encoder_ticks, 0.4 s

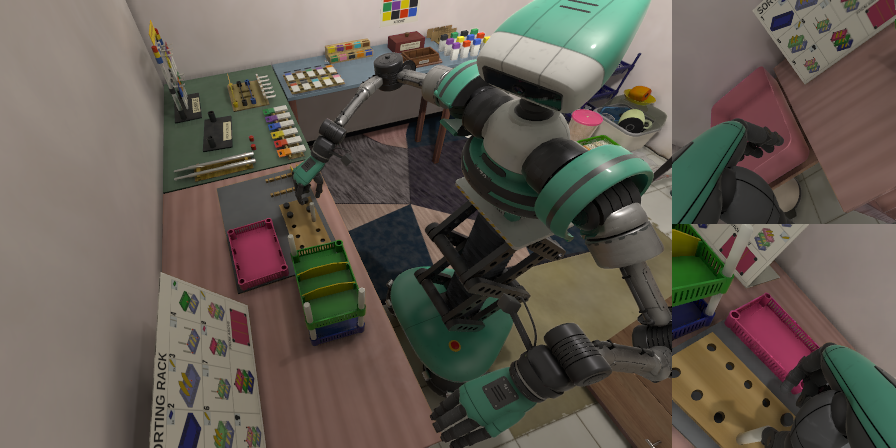R joints 75 76 -78 116 60 -52 36, 508 -271 150, 1 0 -100, 97 23 1, 24, tips 15 20 125, 15 74 125, 7 43 74, -10 40 66, -22 39 60. L joints -5 57 34 123 62 -85 12, 426 418 236, 0 -1 -100, -100 1 0, 96, tips 15 12 123, 21 -106 124, 4 -106 125, -13 -107 122, -28 -104 102. Torso joints 247. Base. Camera 668 486 907, -20 -62 -76, -94 35 -4
2897,2909,1164,3368,2730,1462,2452,24,15,20,125,15,74,125,7,43,74,-10,40,66,-22,39,60,1987,2699,2433,3444,2757,1078,2179,96,15,12,123,21,-106,124,4,-106,125,-13,-107,122,-28,-104,102,247,0,0,2048

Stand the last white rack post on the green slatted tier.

2861,2938,1149,3360,2717,1519,2437,24,15,20,125,15,74,126,6,43,75,-10,40,65,-21,39,59,1987,2699,2433,3444,2756,1078,2179,96,15,12,123,21,-106,124,4,-106,125,-13,-107,122,-28,-104,102,247,0,0,2048
